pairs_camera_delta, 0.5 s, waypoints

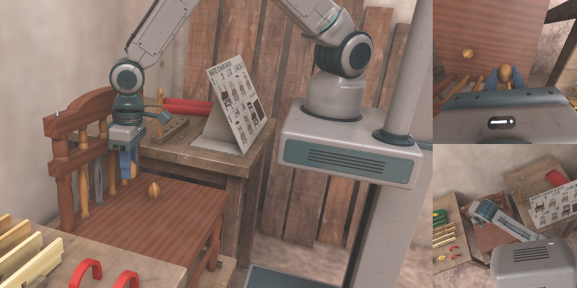R -205 62 845, -8 92 38, -14 37 -92, 30. Base. Camera 1255, 8 -92 -38

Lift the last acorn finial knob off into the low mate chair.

position x=-9 y=+104 z=+47 rotation rx=-1.0 ry=+9.1 rz=+3.8 grip=-10
